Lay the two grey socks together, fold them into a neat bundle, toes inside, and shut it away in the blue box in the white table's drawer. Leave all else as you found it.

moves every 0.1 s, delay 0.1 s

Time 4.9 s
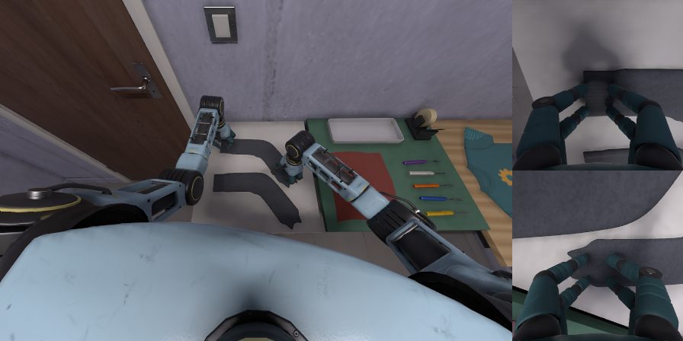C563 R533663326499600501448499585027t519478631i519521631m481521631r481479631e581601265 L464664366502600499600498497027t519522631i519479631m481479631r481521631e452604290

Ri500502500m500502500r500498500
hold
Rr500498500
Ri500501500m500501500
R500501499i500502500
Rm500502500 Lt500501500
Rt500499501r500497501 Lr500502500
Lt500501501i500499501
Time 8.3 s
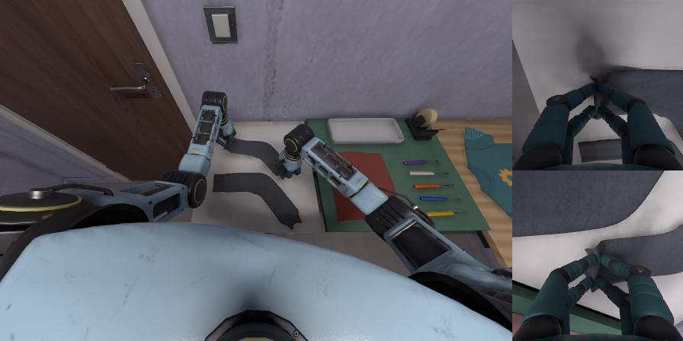C563 R532656328499600502448498585001t519493632i519510632m481503631r481487630e580600267 L468655364502600500600498497000t518507632i519491632m481491632r481507632e454605288

R504481453499497500500 L500483446500497501500
R505491445499496499500 L501493438499497501500
R504497445 L501498438499497501500
R504499449499497500500 L501500443498497500500
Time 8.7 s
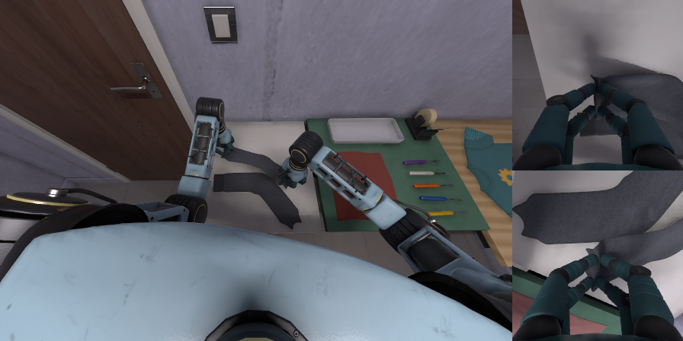C563 R533649313499600503445497583001t519493632i519510632m481503631r481487630e588601261 L468649346501600502600499501000t518507632i519491632m481491632r481507632e455612274

R503500455499497500500 L500501451498497500500e497509459
R503500463 L500500459
R502500471 L500500468
R501500483498499500500 L500500481499499500500
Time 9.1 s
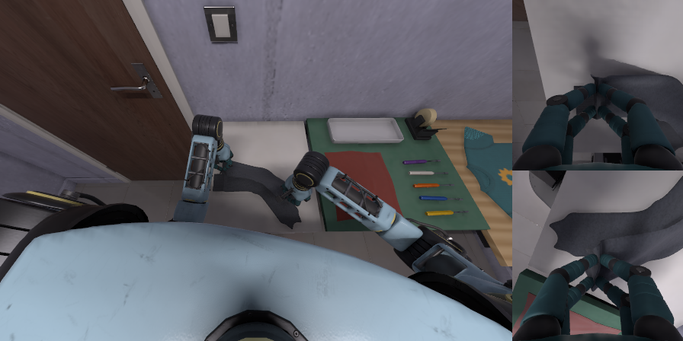C563 R534648298499600502442497582001t519493632i519510632m481503631r481487630e594602251 L468649330501600501600498504000t518507632i519491632m481491632r481507632e454615258

hold
hold
hold
R500500499
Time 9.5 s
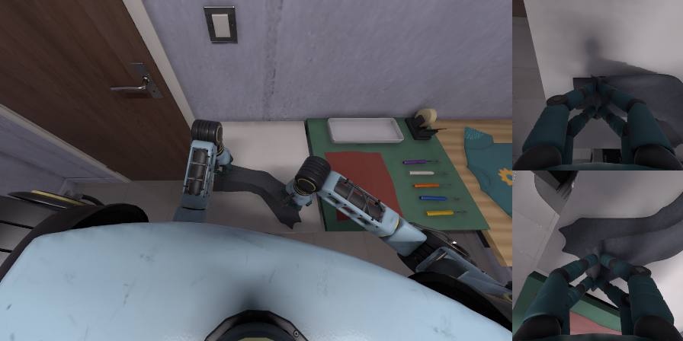C563 R534649296499600501442499581001t519493632i519510632m481503631r481487630e595602249 L468649327501600500600499505000t518507632i519491632m481491632r481507632e454615254

hold
hold
R500500498 L499500498
R500500498 L499500498
hold
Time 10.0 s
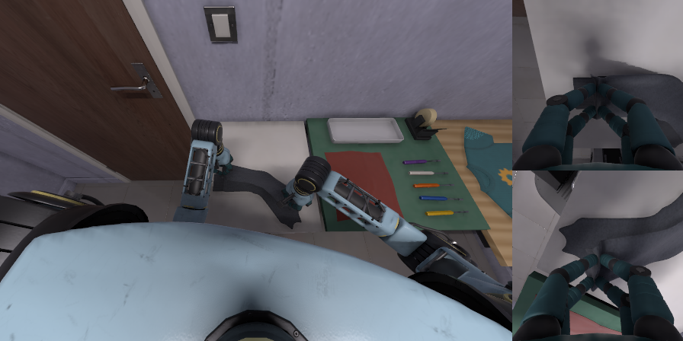C563 R534649295499600501442499581001t519493632i519510632m481503631r481487630e595602249 L468649327501600500600499505000t518507632i519491632m481491632r481507632e454615254

hold
hold
hold
hold
L500499499
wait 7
R497506495 L497507495
R495514490501500500500 L495514491
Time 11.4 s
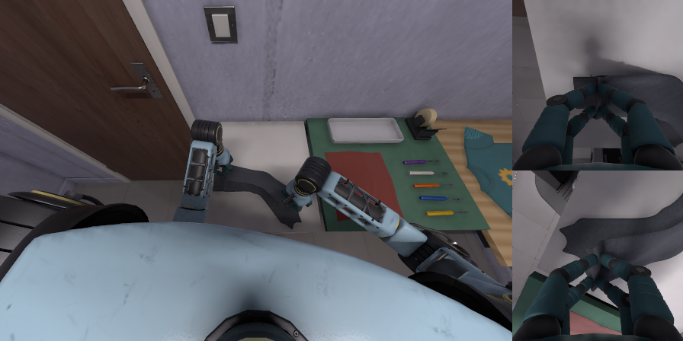C563 R534649295499600501442499581001t519493632i519510632m481503631r481487630e596602249 L468649326501600500600499505000t518507632i519491632m481491632r481507632e454615254

R493521486 L492520487
R492523485 L492522487
R493524486 L492523487
R494522489 L494522489
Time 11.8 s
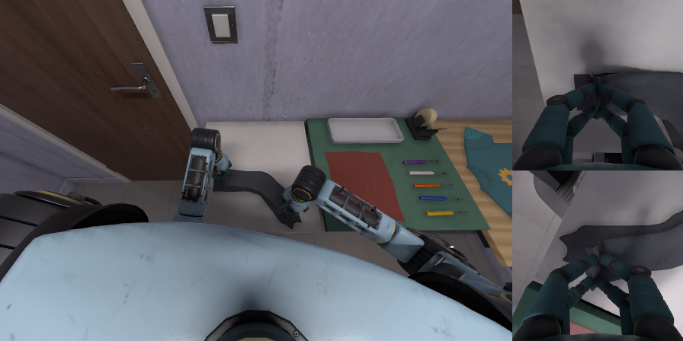C563 R533655291499600501442498581001t519493632i519510632m481503631r481487630e595604246 L466655323501600500600499505000t518507632i519491632m481491632r481507632e452616249

R496520492 L496519492
R498517495 L498516495
R499511497 L499510497
hold
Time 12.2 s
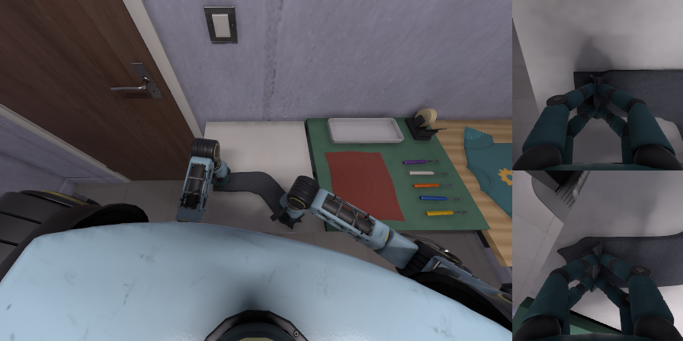C563 R531662289499600501442498581001t519493632i519510632m481503631r481487630e594605244 L464662320501600500600499505000t518507632i519491632m481491632r481507632e451615245

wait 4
R499500500
hold
hold
hold
R502497497t500510495i500484492m500489493r500512495 L497499500t500490495i500517491m500516491r500486492
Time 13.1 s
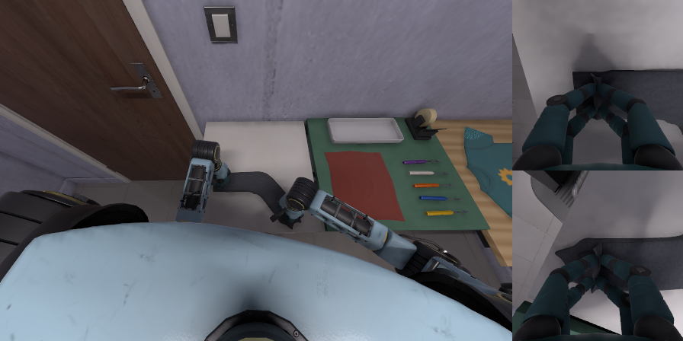C563 R531664289499600502442498581001t519493632i519510632m481503631r481487630e594605244 L464663320501600500600499505000t518507632i519491632m481491632r481507632e451615245

R504495494t500496498i500499497m500504498r500500498 L493497500500500499500t500504498i500502496m500501496r500501497
R506493490502501501500t500481499i500515499m500521500r500487500 L488496500500500497500t500518500i500484499m500484499r500517500
R507494488504501502500t500476500i500521500m500527501r500481501 L486495499500500495500t500523500i500478499m500478499r500523500
R506496489t500479501i500521501m500524501 L488497498t500520500i500478500m500478500r500522500
